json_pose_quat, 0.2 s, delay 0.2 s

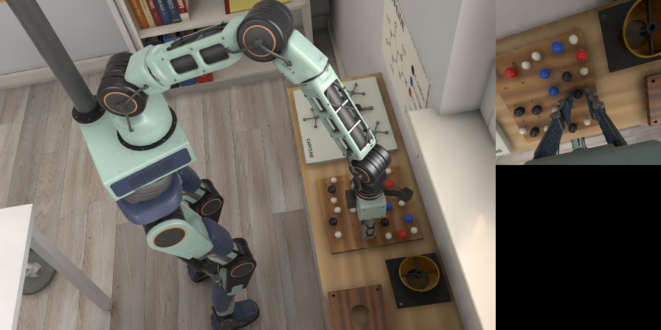R 404 -388 38, 0 0 -100, -37 -93 0, 30. Base. Camera 30 -906 1260, 13 57 -81, 88 -44 -16
{"arm": {"position": [0.404, -0.388, 0.038], "rotation": [0.001, -0.982, 0.190, 0.000], "gripper": 0.030}, "base": [0.000, 0.000, 0.000]}

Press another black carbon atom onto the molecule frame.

{"arm": {"gripper": 0.001}}
